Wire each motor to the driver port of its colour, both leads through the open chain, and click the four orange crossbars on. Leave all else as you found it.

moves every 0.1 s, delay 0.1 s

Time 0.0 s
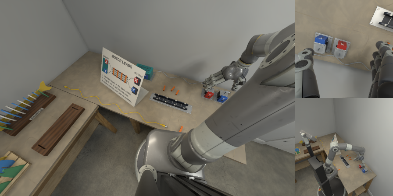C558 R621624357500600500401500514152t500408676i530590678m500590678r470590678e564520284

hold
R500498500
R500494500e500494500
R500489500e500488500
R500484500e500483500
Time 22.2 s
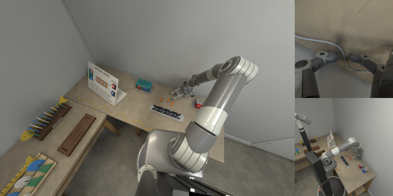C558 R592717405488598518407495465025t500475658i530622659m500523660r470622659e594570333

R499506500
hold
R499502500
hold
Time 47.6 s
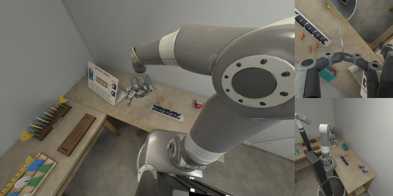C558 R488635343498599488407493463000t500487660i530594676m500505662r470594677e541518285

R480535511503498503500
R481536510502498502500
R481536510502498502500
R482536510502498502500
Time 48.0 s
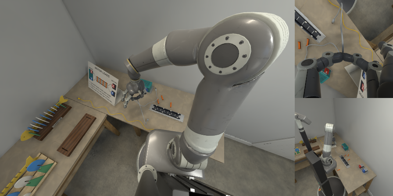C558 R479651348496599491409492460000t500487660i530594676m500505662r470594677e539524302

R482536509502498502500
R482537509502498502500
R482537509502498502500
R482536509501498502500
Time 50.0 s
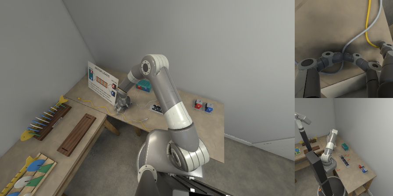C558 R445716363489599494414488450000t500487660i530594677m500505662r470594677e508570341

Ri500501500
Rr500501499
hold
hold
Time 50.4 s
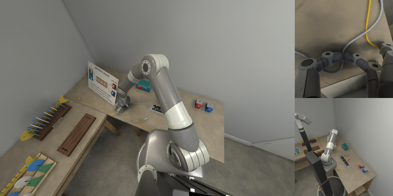C558 R445716363489599494414488450000t500487660i530594677m500506662r470593677e508570341

Rr500501500
hold
hold
Rt500506495i500506497m500492493r500506497
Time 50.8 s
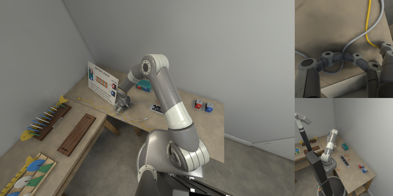C558 R445716363489599494414488450000t500487660i530594677m500506662r470594676e508570341

Rt500497497i500517491m500504496r500517491
Rt500490499i500521488m500515498r500524485
Rt500488500i500524483m500516499r500521486
Rt500490501i500515489m500514501r500515488
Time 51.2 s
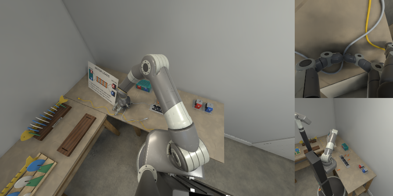C558 R445716363489599494414488450012t500481658i530614666m500516660r470615664e508570341

Ri500511491r500509492
Rm500502500
Rr500503498
Rr500501500
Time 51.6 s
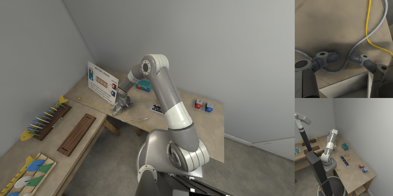C558 R445716363489599494414488450024t500475658i530625657m500523660r470624657e508570341

hold
hold
R501489500
R504477500500501500500
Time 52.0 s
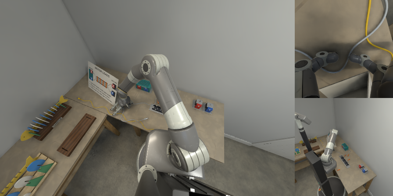C558 R445714362489599494414488450025t500475658i530625657m500523660r470624657e509569340

R511472496500508500500
R518474491500516499500
R523482487500522499500
R526489484500525499500
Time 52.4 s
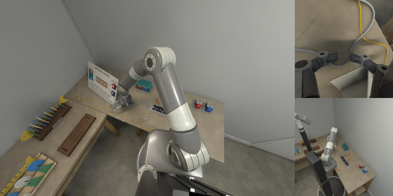C558 R452704359489599497405488470025t500475658i530625657m500523660r470624657e513556334

R527494483499526499500
R526497483499526499500
R527499483500526498500
R527499483500526498500
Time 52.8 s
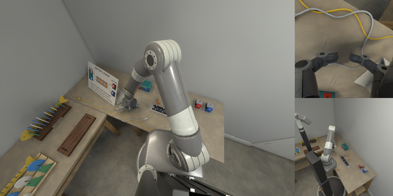C558 R464702352490599501401490511025t500475658i530625657m500523660r470624657e512547325

R527499483499526498500
R527500483499526499500
R527500483499526499500
R527501482499525498500
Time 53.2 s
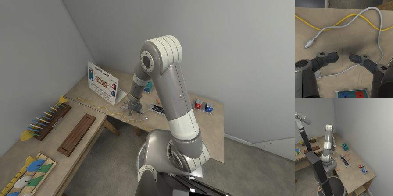C558 R477702344492600504414491550025t500475658i530625657m500523660r470624657e510541318

R527502483499525498500
R527503483499526499500
R526504484499526499500
R525505484499525499500
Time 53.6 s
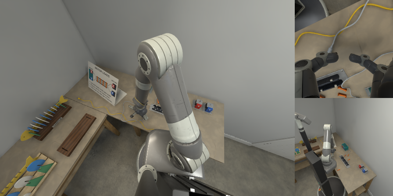C558 R489703337496600505440493580025t500475658i530625657m500523660r470624657e508539314

R521505486499521499500
R516505490500515499500
R509503495500508499500
hold
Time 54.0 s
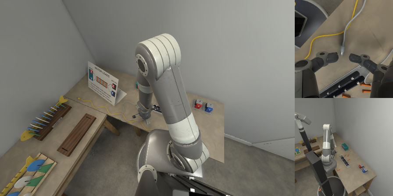C558 R496705333498600505461494592025t500475658i530625657m500523660r470624657e507539313

hold
hold
R498511500500501500500
R497522500500502500500
R497524500499503500500
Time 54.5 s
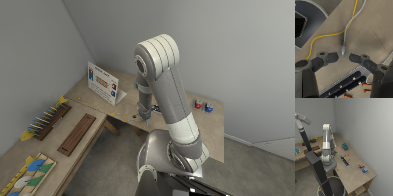C558 R495708333498600505463495593025t500475658i530625657m500523660r470624657e504543317

R497521500
R499516500
R500512500501501500500
R500506501
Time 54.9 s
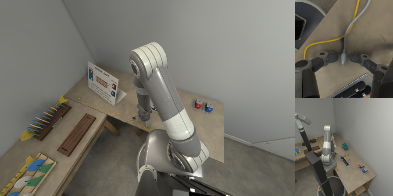C558 R494717333498600504465495593025t500475658i530625657m500523660r470624657e500550321

hold
hold
Rt500504500m500496500
Rm500495500
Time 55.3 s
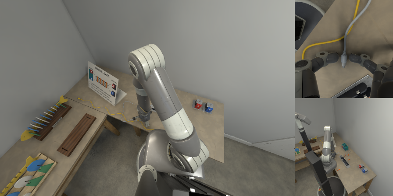C558 R494718333499600505466495594023t500476657i530625657m500522660r470624657e500550321

Rm500495500
Rt500503501m500495500
Rt500503501m500495500
Rm500495500
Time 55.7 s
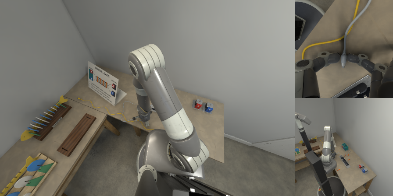C558 R494718333499600505466495594013t500479657i530625657m500516660r470624657e500550321

Rt500503500m500495500
Rt500501499i500499501m500497498
Rt500506496i500495505m500489493r500496504
Rt500510494i500493506m500482488r500493506
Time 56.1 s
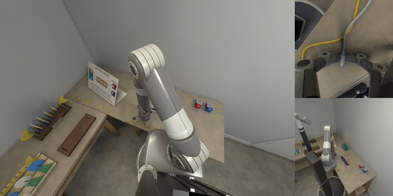C558 R494718333499600505466495594009t500481657i530624658m500513660r470624658e500550321

Rt500512493i500493506m500480487r500493506
R500497500t500513494i500492506m500480489r500492506
R500494500i500492506r500492506
R500490499t500514493i500492506r500492506
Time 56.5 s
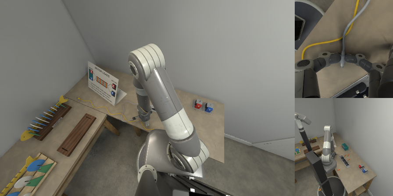C558 R494717333498600505465495594007t500481657i530615665m500511658r470615665e500549321

R500486499i500492505r500492505
R500483499i500492505r500492505
R501483499
R500490500i500493504r500493504
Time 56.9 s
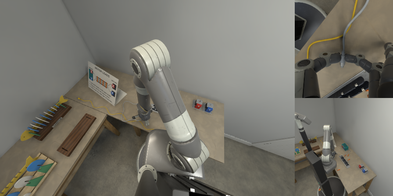C558 R494710333498600505465495594006t500482658i530606671m500511659r470606671e503543316

R500497500
R500500500
Ri500496502r500497502
R500500501500501500500
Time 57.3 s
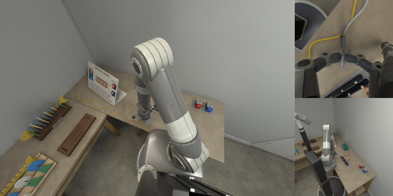C558 R494709332498600505465495594006t500482658i530600674m500511659r470600674e504542315

R499499510500505497500
R497498519501510493500t500514492i500497501m500481490r500500499
R494497527501515489500
R493496534501519486500e458516479
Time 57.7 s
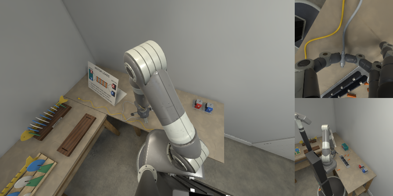C558 R494708340508600505479497598006t500482658i530596676m500511659r470599675e495545310

R493496537501520485500t500514491i500498501r500497501e460522485
R494496538500520485500t500515491m500479488r500495502
R494496538499520485500
R494497538498520485500
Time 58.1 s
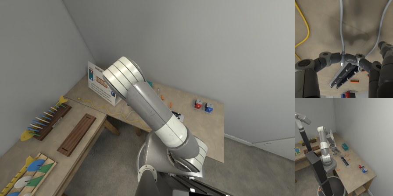C558 R491706356531595498510499600006t500482658i530595677m500511659r470595676e480556308

R495497537497519486500
R499498535496518487500
R512502523497513491500
R524505509498507494500
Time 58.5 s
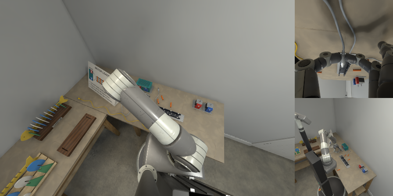C558 R492706369545588483535500594006t500482658i530594677m500511660r470594676e475572316

R532503497498503496500
R533501490499500497500
R533499488499499497500
R532498487499500497500
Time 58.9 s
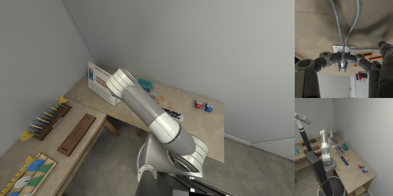C558 R506707367550584480537500593006t500482658i530594677m500511660r470594676e476572318

R534499486499500497500
R536499485499500497500
R538498484
R540499483
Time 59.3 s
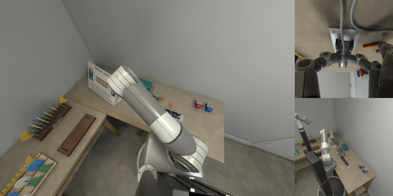C558 R522706360552582479537500593006t500482658i530594677m500511660r470594676e479568318

R541500483500500499500
R542499483
R543499483
R544500482e511495507
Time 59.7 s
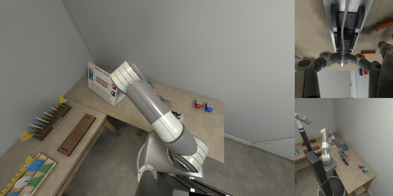C558 R541706353553582479537500593006t500482658i530594677m500511660r470594676e484565321

R544500482e511497508
R545499481e513497510
R545499481e516497512
R545500481e518499513
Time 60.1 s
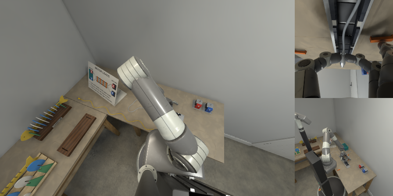C558 R561706345553582479537500593006t500482658i530594677m500511660r470594676e490563325

R545500482e519500514
R545499482500500500500e522500516
R545499481501499503500e532495517
R544500481503498506500
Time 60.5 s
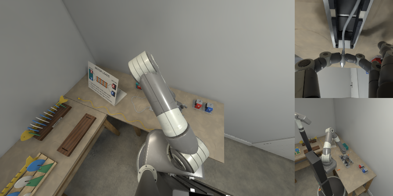C558 R581706336551583479537500593006t500482658i530594677m500511660r470594676e502562332

R536500484504498508500
R527500487503498508500
R523500489503498509500t500515490m500480489
R523500490503498509500
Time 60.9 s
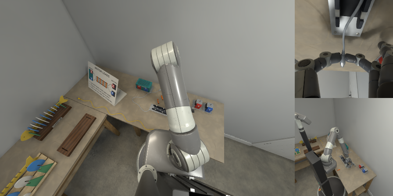C558 R595706330541590485534500594006t500482658i530594677m500511660r470594676e525554337

R523500490503497508500
R520500491503497508500
R519500491503498508500
R520500491503498508500
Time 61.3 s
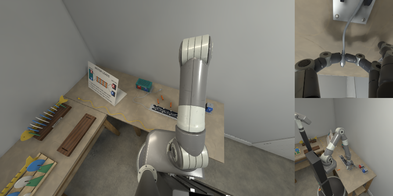C558 R604707327530595490530500595006t500483658i530594677m500512660r470594676e550548334

R520500491503497507500
R521500491502496506500
R523500490502495505500
R524501490502494506500
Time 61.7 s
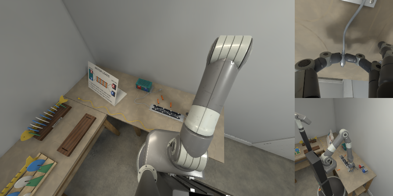C558 R613707322522597495524500597006t500483658i530594677m500512660r470594676e571544325

R524501489502493505500
R527500488502491504500
R529500488502489503500
R531500487502488503500
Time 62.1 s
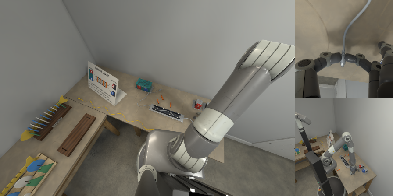C558 R625707318516599500509498600006t500483657i530594677m500512660r470594676e590543311

R530501487502488503500
R530500487502489502500e534503458
R529500487502489502500e530504459
R530501487502488503500e529507456
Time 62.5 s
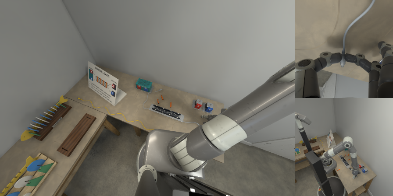C558 R638708312512599505491496600006t500483657i530594677m500512660r470594676e606544293

R531501487502487503500
R533501486502486503500e525511455
R539500484502485503500e523514456
R543501483501483503500
